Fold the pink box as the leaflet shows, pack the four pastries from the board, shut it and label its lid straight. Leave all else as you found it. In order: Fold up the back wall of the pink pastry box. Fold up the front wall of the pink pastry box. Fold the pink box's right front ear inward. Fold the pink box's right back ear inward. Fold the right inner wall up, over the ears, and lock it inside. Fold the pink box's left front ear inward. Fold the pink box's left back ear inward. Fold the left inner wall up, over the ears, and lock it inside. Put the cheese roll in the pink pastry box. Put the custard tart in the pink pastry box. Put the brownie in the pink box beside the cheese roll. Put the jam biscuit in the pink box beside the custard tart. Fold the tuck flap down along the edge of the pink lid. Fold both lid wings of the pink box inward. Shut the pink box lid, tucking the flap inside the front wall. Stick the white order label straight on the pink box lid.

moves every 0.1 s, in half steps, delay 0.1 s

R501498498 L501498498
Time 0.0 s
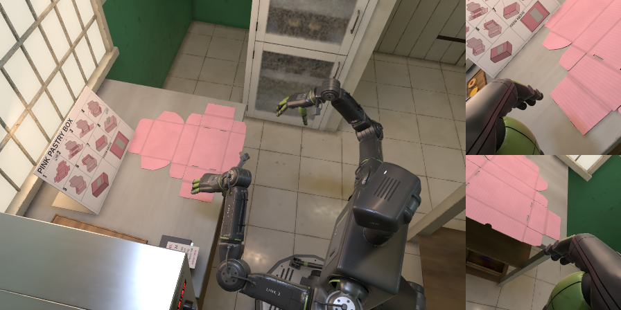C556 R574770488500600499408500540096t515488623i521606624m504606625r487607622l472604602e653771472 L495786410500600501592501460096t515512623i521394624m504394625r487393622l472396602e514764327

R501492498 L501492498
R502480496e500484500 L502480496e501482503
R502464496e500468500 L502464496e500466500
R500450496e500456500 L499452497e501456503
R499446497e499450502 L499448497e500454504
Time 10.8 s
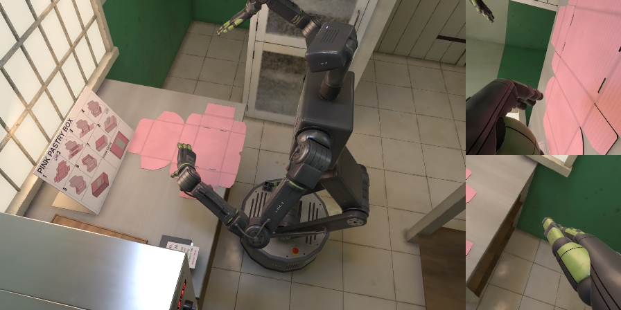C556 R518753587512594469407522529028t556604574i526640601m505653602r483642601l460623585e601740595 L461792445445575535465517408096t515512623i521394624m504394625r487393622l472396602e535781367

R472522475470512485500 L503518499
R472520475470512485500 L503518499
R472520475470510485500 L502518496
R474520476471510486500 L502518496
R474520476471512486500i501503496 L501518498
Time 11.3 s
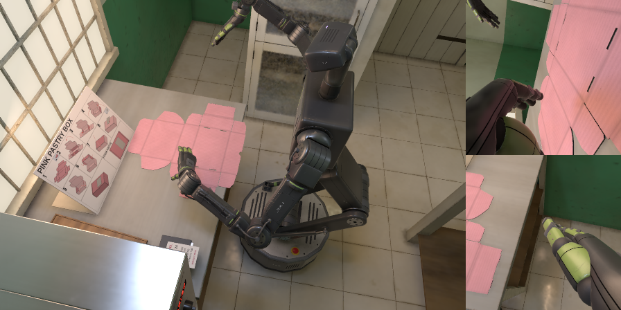C556 R511759580521579442415544529028t556604574i526641601m505653602r483642601l460623585e587748593 L461798445445575535465517408096t515512623i521394624m504394625r487393622l472396602e537783368

R474522476470512485500e472510493 L501518498
R473522477469512486500e479506494 L502520496
R473520477469514486500 L504518497
R474522476470512485500 L501516498
R475522474471512486500 L501516498
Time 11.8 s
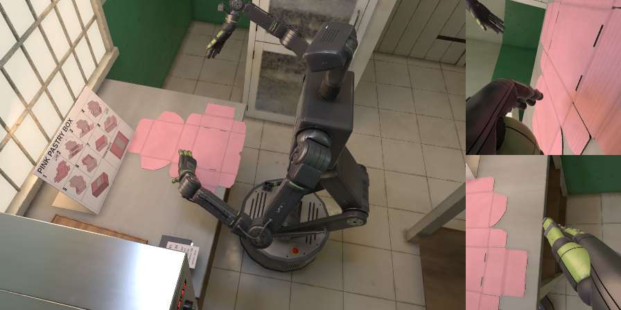C556 R503765573523554419426563522028t556604574i527641601m505653602r483642601l460623585e579752590 L461803444445575535465517408096t515512623i521394624m504394625r487393622l472396602e539784369

R475522474471512486500 L501516498
R477522475470512485500 L503514499
R477522475470512485500 L503512499
R474524476470512485500 L504510497
R475524474469512486500 L502508496
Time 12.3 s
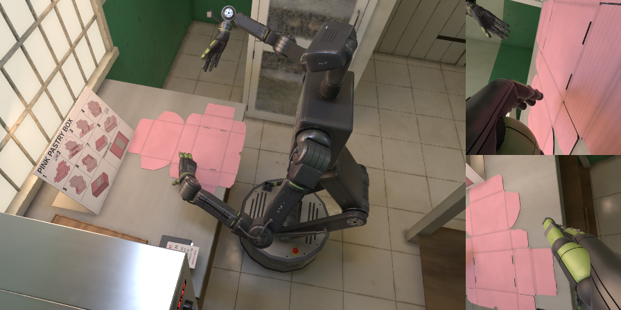C556 R495770566518525405438578509028t556604574i527641601m505653602r483642601l460623585e572758585 L461807444445576535465517408096t515512623i521394624m504394625r487393622l472396602e540785369

R476522472469512486500 L501508498
R476522472471512486500 L503506499
R475522474471512486500 L503506499
R477522475470512485500 L501504498
R478524473470512485500 L501506498
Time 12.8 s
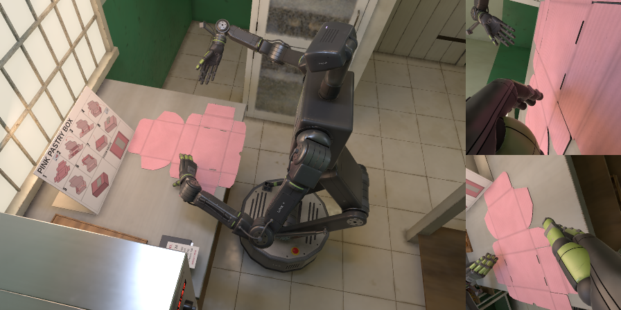C556 R488776558509494401450586491028t556604574i527641601m505653602r483642601l460623585e567765579 L461810444445575536465517408096t515512623i521394624m504394625r487393622l472396602e541786370

R476522472470512485500 L502506496
R477522470470512485500 L504504497
R477522470470514485500 L503504499
R477522470470512485500 L503504499
R476522472470512485500 L503504499
